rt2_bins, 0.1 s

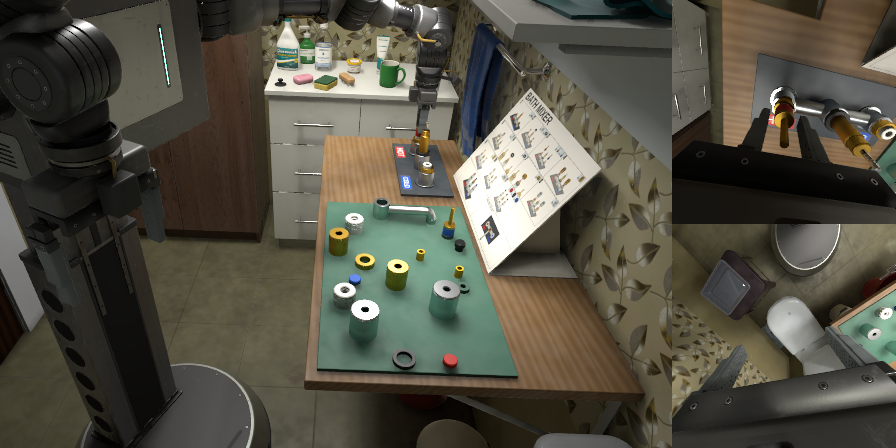R 350 -260 1210, 0 0 -100, 0 100 0, 110. L 390 782 978, 0 0 -100, 42 -91 0, 39. Base. Camera 740 -531 1561, -34 74 -58, 90 44 4

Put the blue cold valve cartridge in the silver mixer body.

0 128 128 128 128 128 128 0 128 128 135 128 128 128 165 128 128 128
